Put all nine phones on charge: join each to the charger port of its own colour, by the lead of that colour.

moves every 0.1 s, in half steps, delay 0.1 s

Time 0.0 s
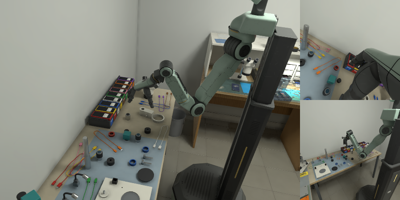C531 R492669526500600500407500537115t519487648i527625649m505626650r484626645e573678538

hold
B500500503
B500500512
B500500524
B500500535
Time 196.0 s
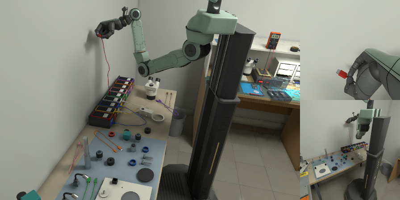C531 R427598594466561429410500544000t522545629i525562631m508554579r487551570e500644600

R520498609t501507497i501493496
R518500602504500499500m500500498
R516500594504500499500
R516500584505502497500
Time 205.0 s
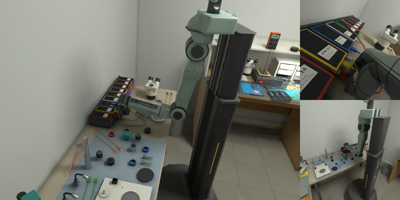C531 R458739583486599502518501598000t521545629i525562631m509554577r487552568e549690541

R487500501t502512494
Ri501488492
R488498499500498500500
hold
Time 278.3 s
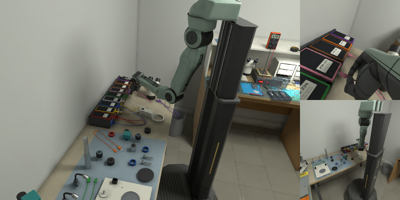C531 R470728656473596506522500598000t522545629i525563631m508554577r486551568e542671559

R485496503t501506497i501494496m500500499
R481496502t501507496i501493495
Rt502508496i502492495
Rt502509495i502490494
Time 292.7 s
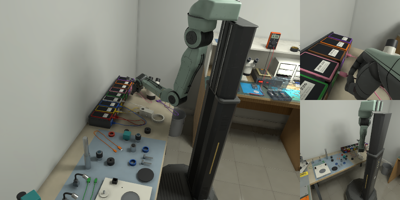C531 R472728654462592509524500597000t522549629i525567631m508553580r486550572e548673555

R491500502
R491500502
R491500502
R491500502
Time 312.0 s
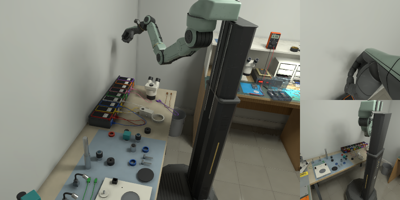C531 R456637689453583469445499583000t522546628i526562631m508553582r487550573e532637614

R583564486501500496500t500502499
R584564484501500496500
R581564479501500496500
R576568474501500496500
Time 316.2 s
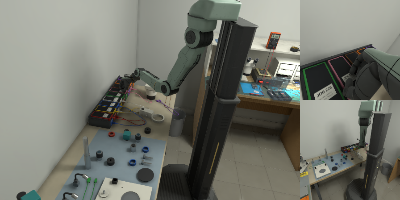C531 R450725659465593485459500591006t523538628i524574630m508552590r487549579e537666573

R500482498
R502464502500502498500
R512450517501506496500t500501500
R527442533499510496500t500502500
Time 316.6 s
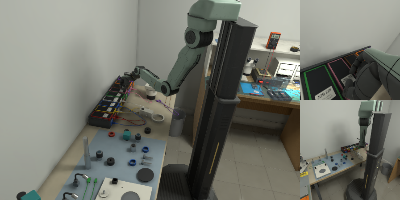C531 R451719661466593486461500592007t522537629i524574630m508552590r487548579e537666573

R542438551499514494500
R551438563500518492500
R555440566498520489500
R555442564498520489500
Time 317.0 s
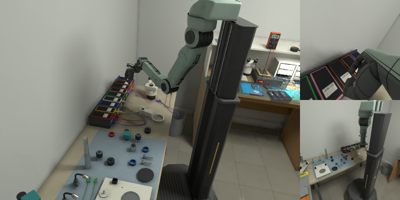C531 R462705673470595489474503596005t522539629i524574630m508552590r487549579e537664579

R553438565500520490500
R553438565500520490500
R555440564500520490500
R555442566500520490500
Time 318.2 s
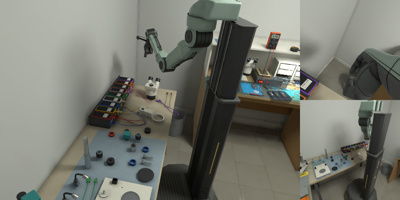C531 R499665717489599498521504598005t522539629i524574630m508552590r487549579e533638613

R555440566500520490500
R555440566500520490500
R553440565502520490500
R553444563502518490500
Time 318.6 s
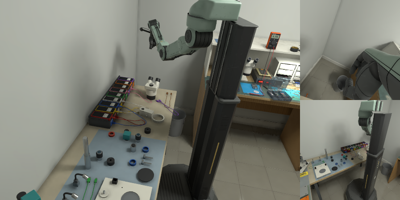C531 R512652732496600499536502593005t522539629i524574630m508552590r487549579e533621625

R550460559502514492500
R547478556501510496500
R542492549501506496500
R532500540
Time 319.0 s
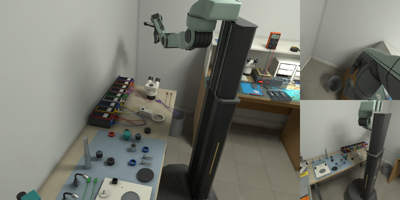C531 R523646745500600499544501590005t522539629i524574630m508552590r487549579e536603634

R519506525
R506504510
R498502502502500500500
hold
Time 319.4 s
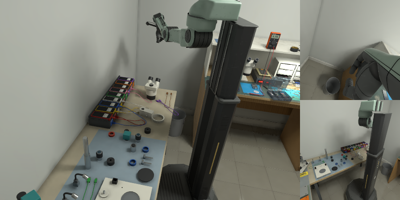C531 R525647748500600499544500590005t522539629i524574630m508552590r487549579e537597636

hold
hold
R491504484500498500500
R479506465500496502500
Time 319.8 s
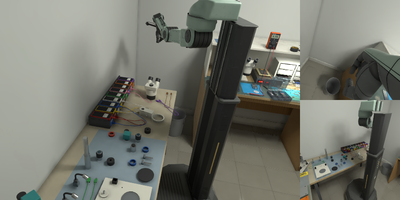C531 R525647747500600500543500590005t522539629i524574630m508552590r487549579e537601635

R470508450500494502500
R468506443500492502500
R465510439500492502500
R459512429500492502500
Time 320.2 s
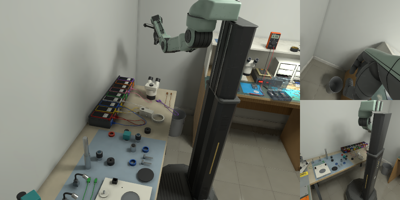C531 R517649735498600500538500592005t522539629i524574630m508552590r487549579e535619627

R453514419499490504500
R448514412497488503500
R447514410498488502500
R447514410497488503500
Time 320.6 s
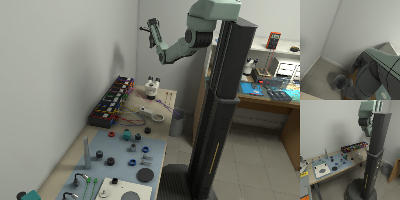C531 R506652717496600501531500595005t522539629i524574630m508552590r487549579e531635615

R449514410497488503500
R448514412497488503500
R447516410497488503500
R445514409497488503500
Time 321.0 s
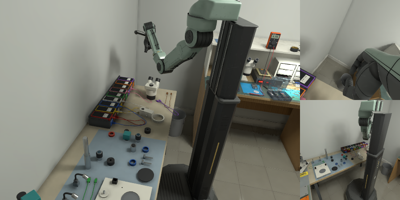C531 R495655697493600500522502597005t522539629i524574630m508552590r487549579e529646603

R447514410498488502500
R447514410498488502500
R447514410497488503500
R446514412497488503500
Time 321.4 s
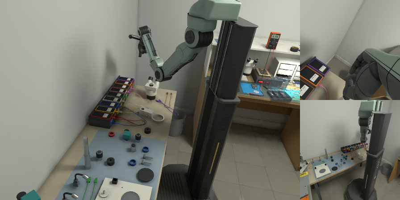C531 R483658677492600499514502599005t522539629i524574630m508552590r487549579e526654591

R446516412499488504500
R449516410499488504500
R449514408497488503500
R451512409497488503500
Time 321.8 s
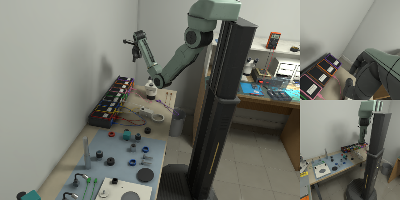C531 R472661657489599498505502600005t522539629i524574630m508552590r487549579e525659580

R453514409497488503500
R457516408499488504500
R460514407499488504500
R462514405497488503500
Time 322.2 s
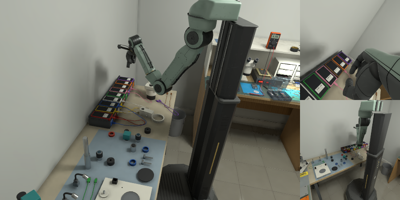C531 R462664637487599497496502600005t522539629i524574630m508552590r487549579e526664568

R464514404497488503500
R466514404499488504500
R469514403499488504500
R473516404498488502500
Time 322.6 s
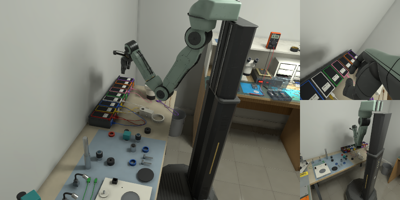C531 R454667615485599496487502599005t522539629i524574630m508552590r487549579e528668558

R473516402497488503500
R473514402499488504500
R475516402499486504500
R473514402497486503500
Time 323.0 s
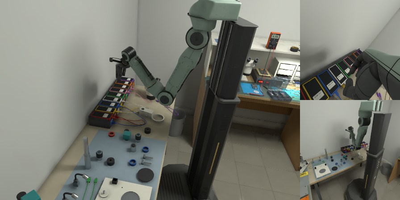C531 R448671593483598494477502597005t522539629i524574630m508552590r487549579e532670549

R473514402497488503500
R473516404499488504500
R475516404499488504500
R475514402497488503500
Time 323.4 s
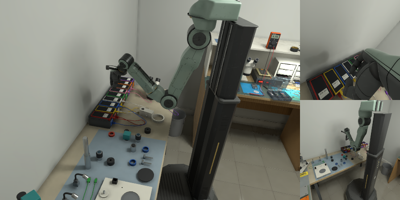C531 R443674571481598493469501595005t522539629i524574630m508552590r487549579e535671542

R473514402497488503500
R473516402497486503500
R475516402499486504500
R475514402499488504500
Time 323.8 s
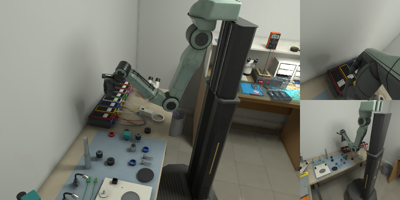C531 R437678549479597490460500592005t522539629i524574630m508552590r487549579e535671537

R473514402497488503500
R474512408497488503500
R478512417500490502500
R484510437500492502500
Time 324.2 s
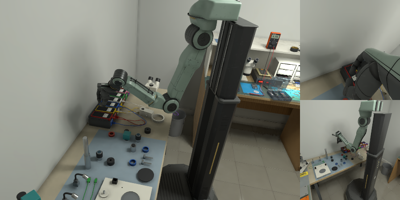C531 R431680529478597489452500588005t522539629i524574630m508552590r487549579e533670531

R489506457498494502500
R494502480498496502500
R499500496
hold
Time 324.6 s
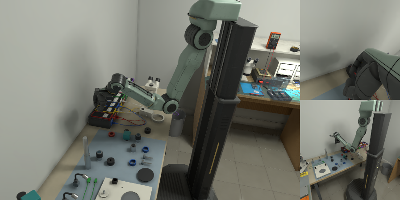C531 R430681523478597488450500586005t522539629i524574630m508552590r487549579e532670530

hold
hold
B495500500
B487500500
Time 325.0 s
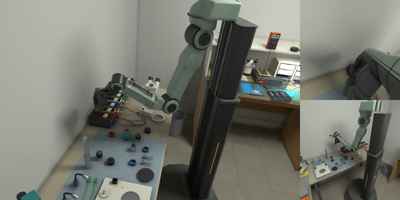C531 R430681523478597487450500586005t522539629i524574630m508552590r487549579e533670530

B478500500
B470500500
B462500500
R502498500 B455500500
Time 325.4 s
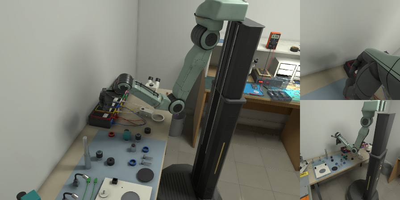C531 R443681524478597487450500586005t522539629i524574630m508552590r487549579e545670531

B450500499
B445500499
B442500500
B440500500
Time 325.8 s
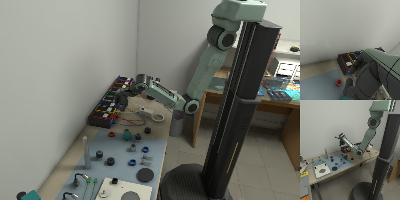C531 R467681526478597487450500586005t522539629i524574630m508552590r487549579e569670533

B440500500
B441500500
B443500500
B447500499
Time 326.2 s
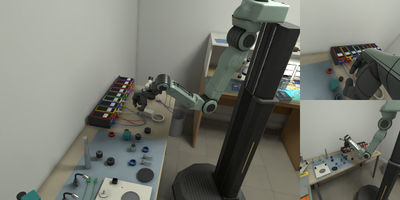C531 R493681529478597487450500586005t522539629i524574630m508552590r487549579e595670536

B453500499
B459500500
B465500500
B473500500
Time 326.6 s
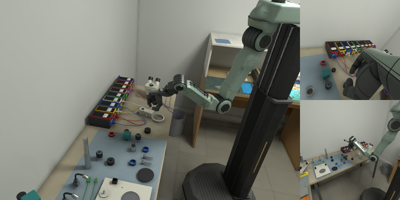C531 R512681531477597487450500587005t522539629i524574630m508552590r487549579e614670537

B482500500
B491500500
B497500497
B496500491
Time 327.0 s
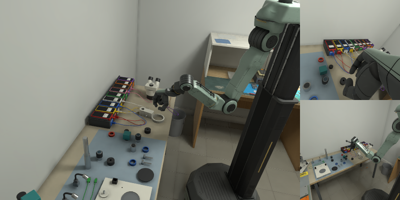C531 R517681532477597487450500587005t522539629i524574630m508552590r487549579e619670538

B492500481
B487500471
R506496503 B483501462
B479501455
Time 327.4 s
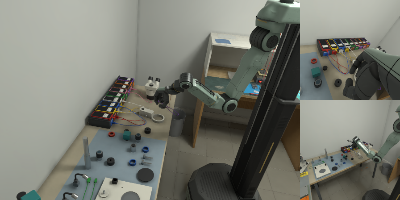C531 R521681544477597489458500591005t522539629i524574630m508552590r487549579e624670542

R500500502 B476501450
B474501445
B472502439
B471502437
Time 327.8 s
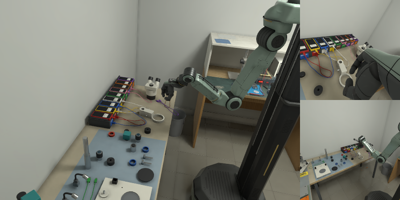C531 R534681570475597493474500596005t522539629i524574630m508552590r487549579e634670550

R502500502 B470502437
B471502439
B472502440
B473502443
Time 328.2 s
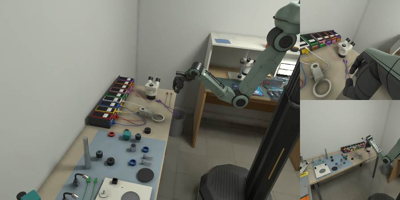C531 R551681593474597498490500600005t522539629i524574630m508552590r487549579e645670555

B476502448
B479501455
R497500499 B482501462
B485501469
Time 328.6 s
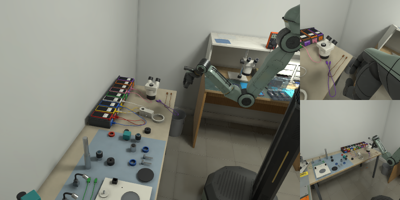C531 R571681612474597502507500600005t522539629i524574630m508552590r487549579e659670559

B489501477
R499500498 B494501487
hold
R497502499
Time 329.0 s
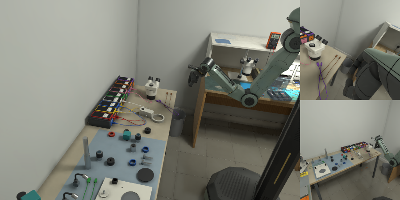C531 R577681616474597503512500599005t522539629i524574630m508552590r487549579e663670560

hold
hold
hold
B500500500
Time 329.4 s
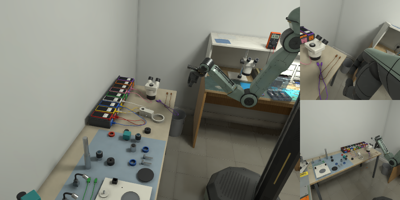C531 R577681616474597503512500599005t522539629i524574630m508552590r487549579e663670560

R500504500
R498512501e500510500
R500518500e498520501
R500522500e498526501
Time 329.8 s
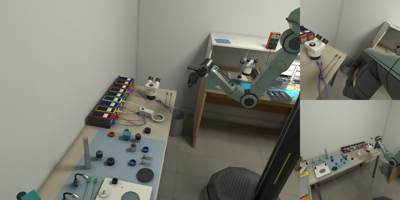C531 R577684616475597503512500599005t522539629i524574630m508552590r487549579e663672560

R500528500e500530500
R500536500e500536500
R500540500e500540500
R500546500e502542499
